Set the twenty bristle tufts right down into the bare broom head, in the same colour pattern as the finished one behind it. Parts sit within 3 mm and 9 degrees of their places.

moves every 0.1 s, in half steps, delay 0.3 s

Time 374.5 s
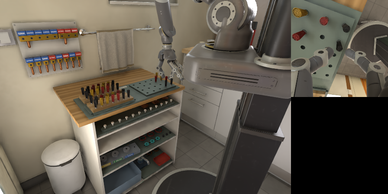C527 R537599519504600496579495439025t500475676i530624657m500523679r470625657e514453463

R500522500t500505500m500495500
R500526500t500506500m500494500
R500526498t500506500m500494500
R500516498t500506499m500494499
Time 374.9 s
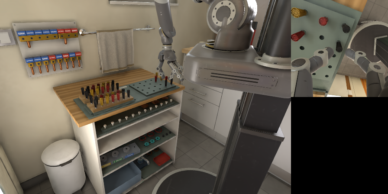C527 R537602519504600496579495439021t500477676i530624657m500521679r470625657e513455464

Rt500506499m500493499
Rt500503499i500498502m500495498r500498501
R500496500i500495505m500494498r500495504
R500486500i500493506r500493506
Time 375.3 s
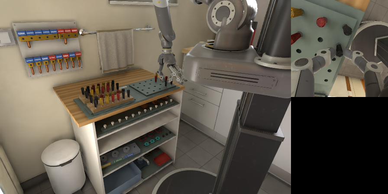C527 R537605519504600496579495439013t500481676i530624657m500517679r470625657e513457466

R498472498i500493506r500494505
R489462495i500496503r500492506
R475458489i500496503m500495498
R446466482500504498500r500495503
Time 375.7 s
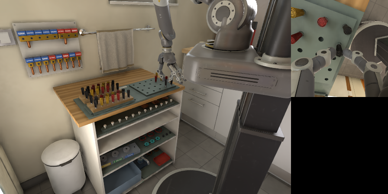C527 R536600519504600497579495439012t500481676i530617663m500516679r470617663e513455464

R420478471500508498500i500497502r500497502
R405490465500508500500
R403496461500508500500i500497502
R405500461500508500500
